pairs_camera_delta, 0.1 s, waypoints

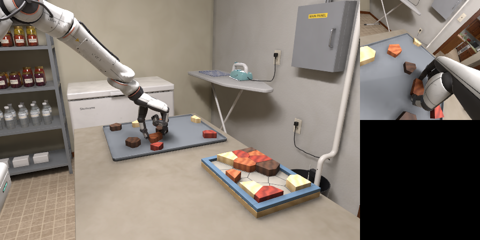R -109 55 1124, 1 95 32, 88 -16 45, 33, tips 21 29 176, 22 106 178, 9 61 98, -14 57 87, -29 56 79. Base. Camera 1283, -2 -95 -32

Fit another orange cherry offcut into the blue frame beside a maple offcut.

position x=+1 y=-25 z=-9 grip=-15 thumb thumb_x=+1 thumb_y=+9 thumb_z=-1 index index_x=+1 index_y=-8 index_z=-1 middle middle_x=+0 middle_y=+0 middle_z=-6 ring ring_x=+0 ring_y=+1 ring_z=-6 little little_x=+0 little_y=+1 little_z=-3 | base forward=+0 left=-1 turn_left=+0.0
